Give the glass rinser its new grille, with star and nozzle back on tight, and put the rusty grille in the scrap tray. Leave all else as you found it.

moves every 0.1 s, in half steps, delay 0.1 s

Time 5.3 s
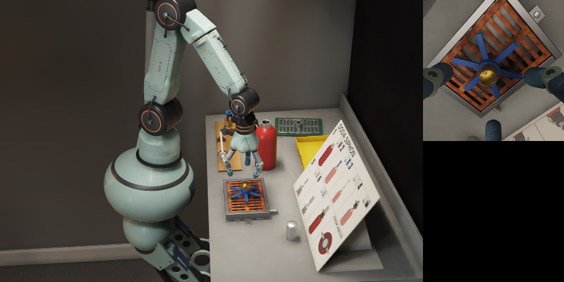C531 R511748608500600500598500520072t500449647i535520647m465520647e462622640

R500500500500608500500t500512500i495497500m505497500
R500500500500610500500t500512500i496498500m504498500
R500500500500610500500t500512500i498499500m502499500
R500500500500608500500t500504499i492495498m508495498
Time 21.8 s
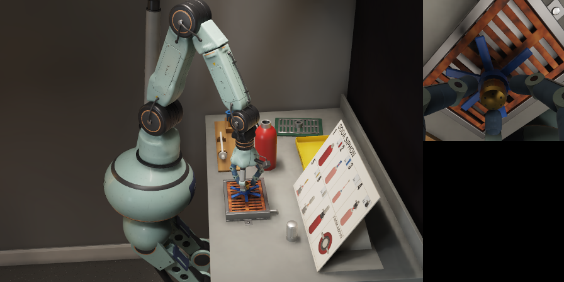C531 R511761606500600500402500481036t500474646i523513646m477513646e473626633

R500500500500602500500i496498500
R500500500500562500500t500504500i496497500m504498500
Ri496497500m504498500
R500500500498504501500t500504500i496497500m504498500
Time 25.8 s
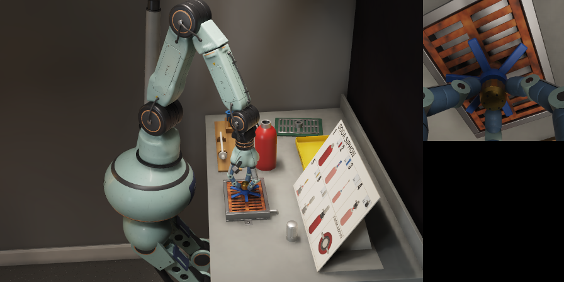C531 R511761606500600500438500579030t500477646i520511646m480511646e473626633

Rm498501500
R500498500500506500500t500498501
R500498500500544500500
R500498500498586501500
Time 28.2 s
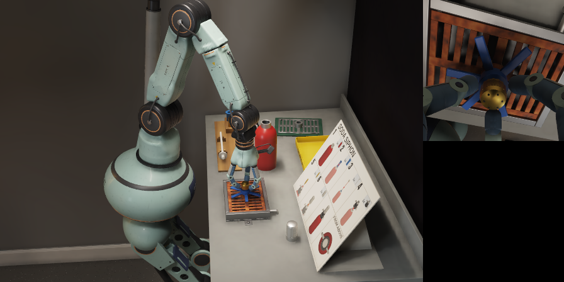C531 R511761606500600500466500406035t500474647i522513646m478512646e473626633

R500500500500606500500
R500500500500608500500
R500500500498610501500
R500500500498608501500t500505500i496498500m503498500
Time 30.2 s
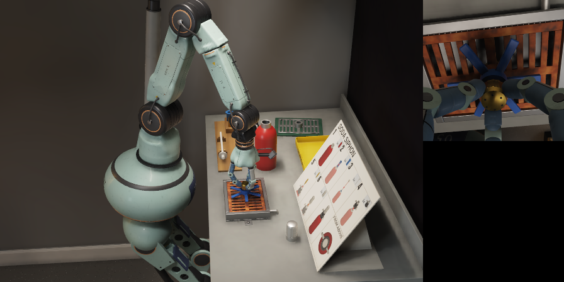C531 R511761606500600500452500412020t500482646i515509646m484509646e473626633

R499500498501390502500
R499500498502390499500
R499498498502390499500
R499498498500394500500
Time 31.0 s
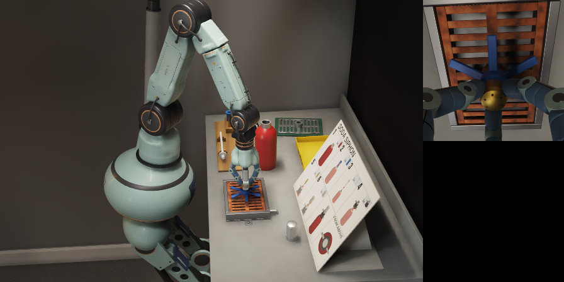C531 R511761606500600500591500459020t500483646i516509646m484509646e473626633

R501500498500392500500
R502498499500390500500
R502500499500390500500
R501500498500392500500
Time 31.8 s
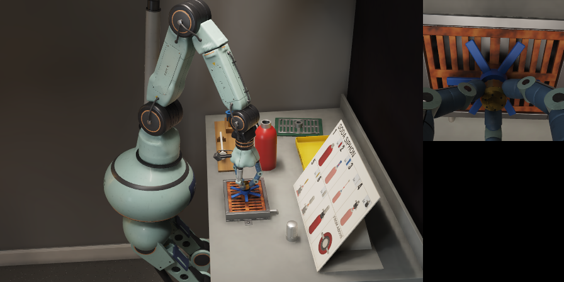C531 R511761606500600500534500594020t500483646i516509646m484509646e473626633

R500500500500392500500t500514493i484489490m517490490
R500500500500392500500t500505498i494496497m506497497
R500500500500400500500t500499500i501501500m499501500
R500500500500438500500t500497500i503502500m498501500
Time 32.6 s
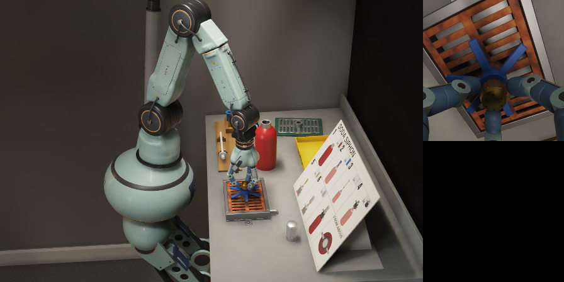C531 R511761606500600500439500579033t500476647i521512646m478512646e473626633

Ri501501501
R500500500500508500500
R500500500500544500500
R500500500500582500500
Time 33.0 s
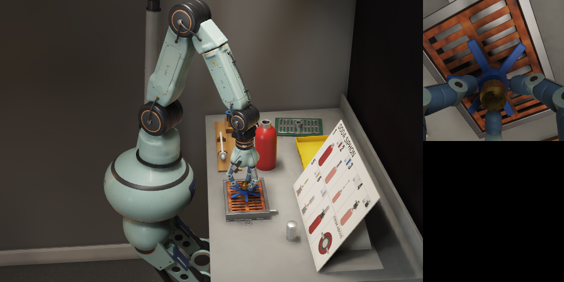C531 R511761606500600500444500583037t500474646i523513647m477513647e473626633

R500500500500600500500
R500500500500602500500
R500500500500602500500
R500500500500604500500
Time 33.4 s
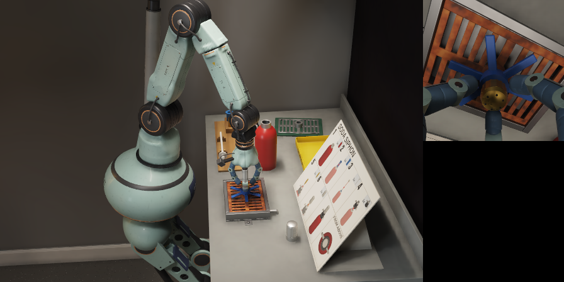C531 R511761606500600500514500599037t500474646i523513647m477513647e473626633

R500500500500604500500
R500500500500602500500
R500500500500604500500
R500500500500604500500
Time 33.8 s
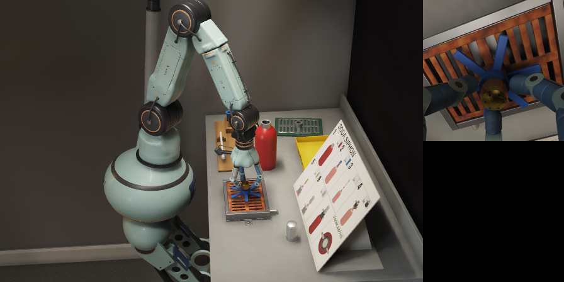C531 R511761606500600500574500567037t500474646i523513647m477513647e473626633

R500500500500604500500
R500500500500602500500
R500500500500604500500
R500500500500604500500
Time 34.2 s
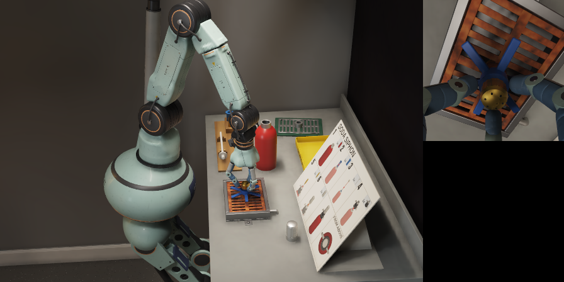C531 R511761606500600500600500496037t500474646i523513647m477513647e473626633

R500500500500602500500
R500500500500602500500
R500500500500604500500
R500500500500604500500
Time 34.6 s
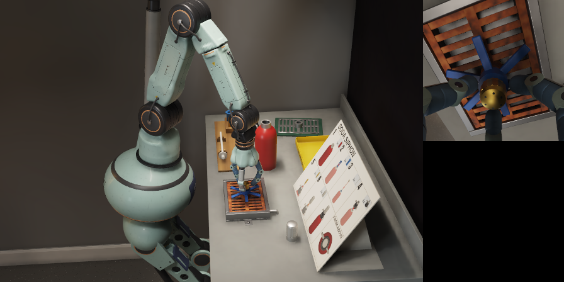C531 R511761606500600500560500420037t500474646i523513647m477513647e473626633

R500500500500602500500
R500500500500604500500t500505500i495497500m505497500
R500500500500604500500
R500500500500596500500t500505500i495497500m505497500
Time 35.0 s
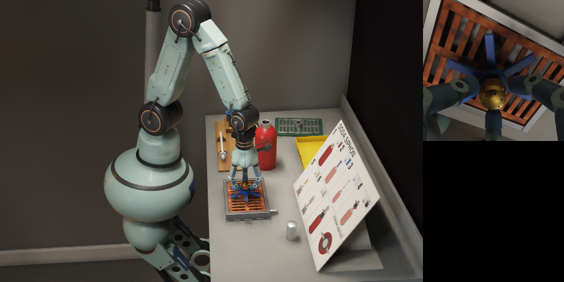C531 R511761606500600500486500401032t500476647i521512647m479512647e473626633

R500500500500560500500t500505500i495497500m505497500
Rt500505500i495497500m505497500
Rt500499500i495497500m503498500
R500500500500500500500t500505498i494496497m506496497
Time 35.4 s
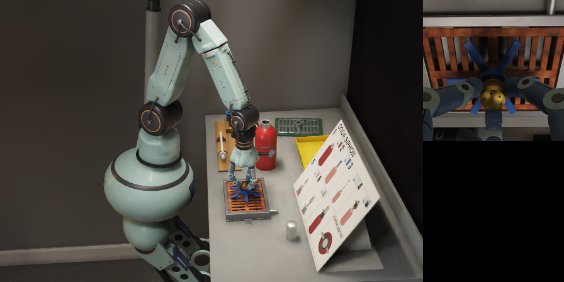C531 R511761606500600500452500412023t500480647i516510648m483510648e473626633

Rt500513494i485491491m515491491
R501500502500492500500t500520490i477487484m523486484
R501500502500456500500t500520490i476486484m524486484
R500500500500420500500i477486484
R500498500500402500500
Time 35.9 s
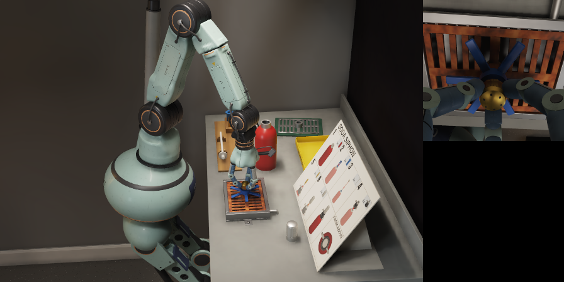C531 R511761606500600500458500409020t500481646i515509647m484509647e473626633

R500498500500400500500
R500498500500396500500
R500498500500398500500
R498498501500398500500
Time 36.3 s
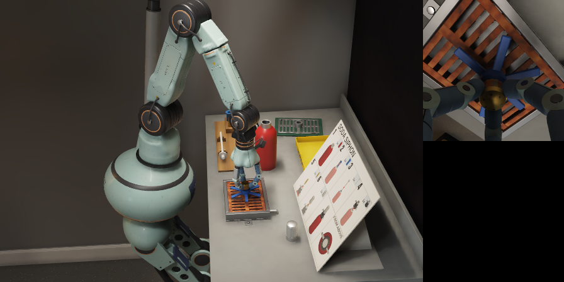C531 R511761606500600500538500408020t500481646i515509647m484509647e473626633

R498498501500398500500
R500500500500400500500
R500500500500400500500
R498498499500398500500
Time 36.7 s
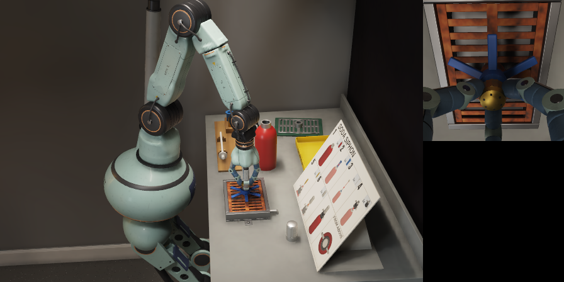C531 R511761606500600500592500460020t500481646i515509646m484509646e473626633

R498498499500398500500
R499500498501398502500
R499500498501398502500
R499498498500398500500
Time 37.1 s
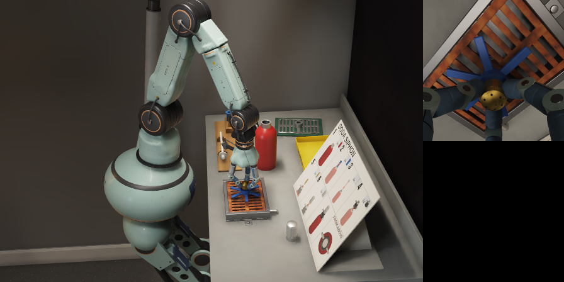C531 R511761606500600500593500536020t500482646i515510647m485509646e473626633

R499500498500396500500i477485484
R499500498500398500500
R499500498500398500500
R499500498500400500500
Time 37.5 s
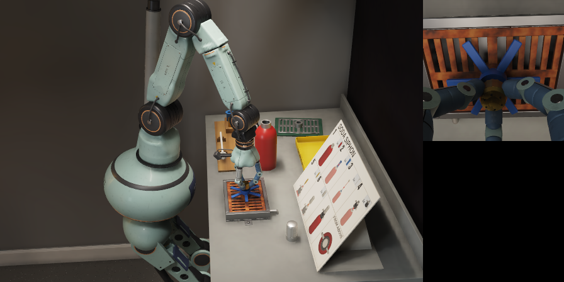C531 R511761606500600500541500591020t500482646i515509647m485509646e473626633

R499500498500400500500
R499500498500396500500
R500498500500404500500
R500496500500440500500
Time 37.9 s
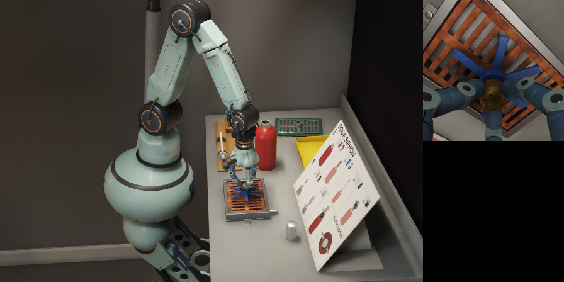C531 R511761606500600500467500594020t500482646i515509646m485509646e473626633

R500492500
hold
hold
hold
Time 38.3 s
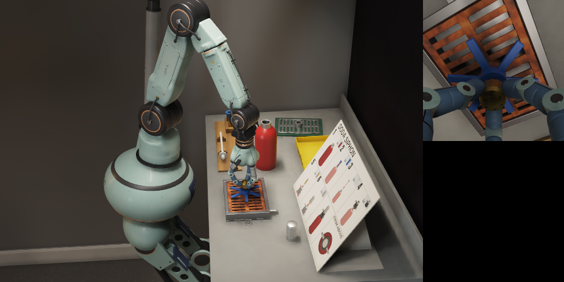C531 R511760606500600500443500582020t500482646i515509646m485509646e472626634

R501488498
R500476500
R500474500
R501480496500502500500
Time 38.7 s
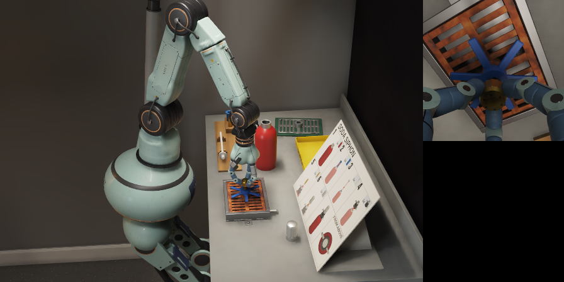C531 R511757606500600500443500582020t500482646i515509646m485509646e470625635

R506488469500514500500
R508496443500526500500
R509502431500532500500
R510502426500534500500
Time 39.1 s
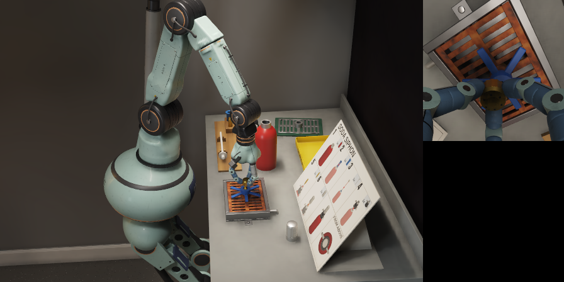C531 R512754601500600500449500586020t500482646i515509646m485509646e470625634

R510500428500534500500
R510500428500534500500
R510500426498536501500
R512504426498534501500
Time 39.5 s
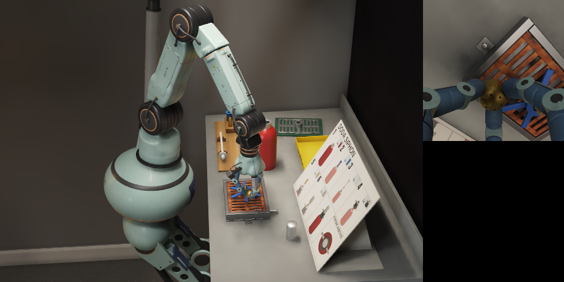C531 R514754584500600501476499597020t500482646i515509646m485509646e475628626

R513520423498522501500
R511540424500510500500
R507564446
R503582474
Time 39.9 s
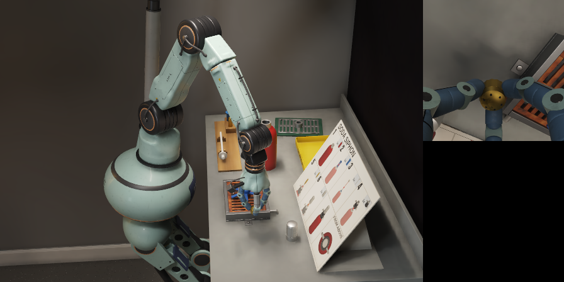C531 R517759567500600501494499600020t500482646i515509646m485509646e481634614

R500574494
R498558501
R498538501
R500522500t500514493i482489489m517488489
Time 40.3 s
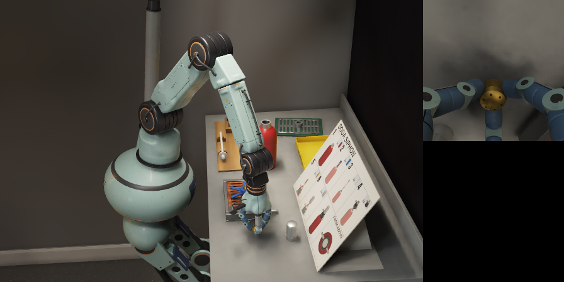C531 R517775563500600501494499600020t500482646i515509646m485509646e488643605

R501510502t500505498i494496497m506496497
Rt500499500i501500500m499501500
Rt500497500i503502500m497502500
Rt500495500i504502500m496502500
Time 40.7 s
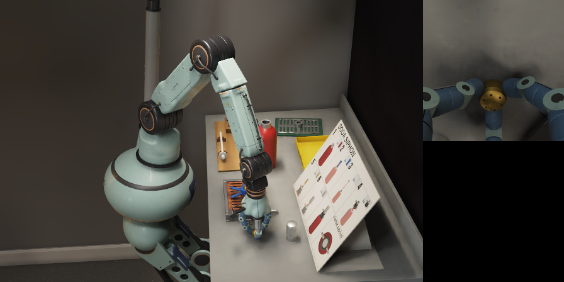C531 R517777563500600500494500600022t500481646i516509647m484510647e489644604

Rt500492500i507504500m493504500
Rt500492500i508505500m492504500
Rt500493500i508504500m492504500
Rt500495500i506503500
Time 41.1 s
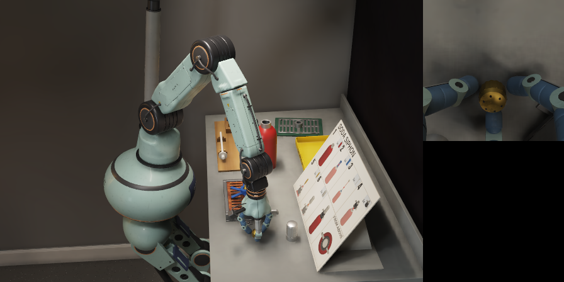C531 R517777563500600500493500600036t500473646i522513646m478513646e489644603

Ri502501500
R500498500t500507498i491495497m509495497
Rt500516495i481489492m519489492
Rt500521493i475486488m525486488
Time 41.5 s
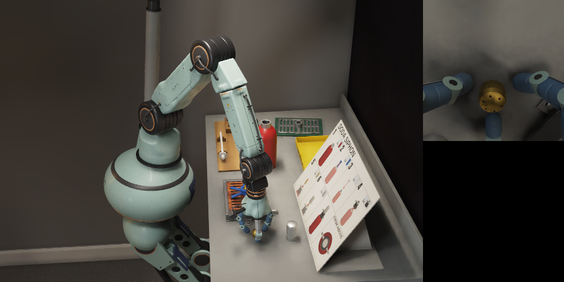C531 R517777563500600500493500600042t500470646i525514646m475515646e489644604

Rt500515494
Rt500507498i490495497m509495497
R499496498t500503499i496498499m504498499
R499482498t500501500i498499500m502499500
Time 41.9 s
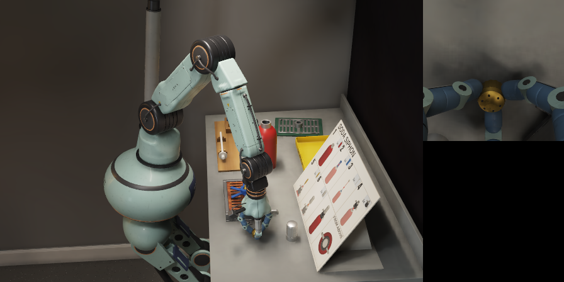C531 R517777563500600500493500600021t500480644i515508643m485509643e489644604

R500462500t500499500i500500499m500500499
R501438504t500497499i502501499m498501499
R499422511t500496499i503502499m497502499
R496416530
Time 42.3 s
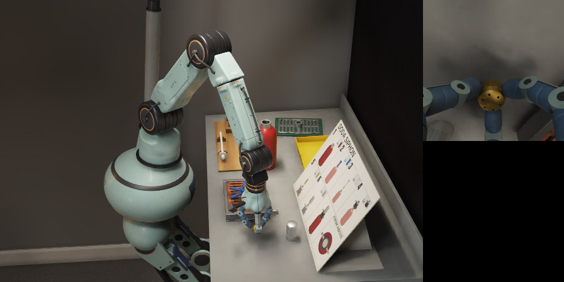C531 R517771563500600500493500600024t500478644i516509644m483509643e486640607

R494426550500504500500t500497501i505503501m496503501
R490456565500516500500t500496502i506504502m494504502
R489480576500528500500t500495502i507504503m493504503
R490494580501534502500t500496502
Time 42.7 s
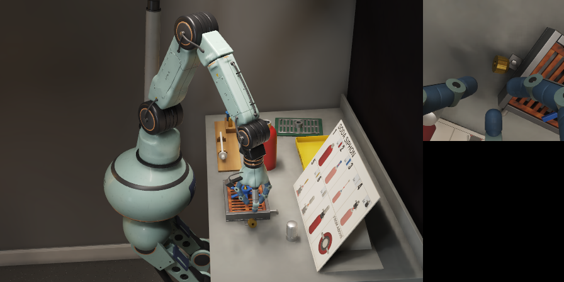C531 R516755571500600499496501600033t500474644i520511643m480512643e477630620

R491500582502536501500t500497501i504502502m496502502
R490502580502534499500
R488502581500534500500
R488512579500534500500i501501500
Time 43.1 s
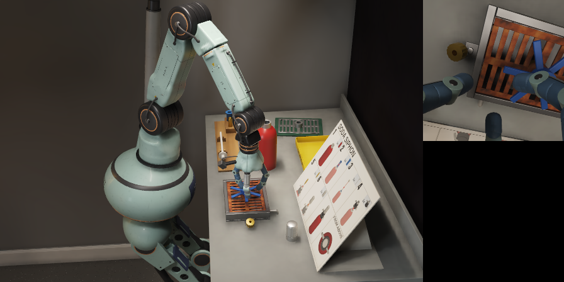C531 R513754591500600500525500597046t500469646i527515646m473515646e472626630

R489526570502532499500
R494540543502522499500
R498548515502512501500t500504500i496498500m504498500
R501540502
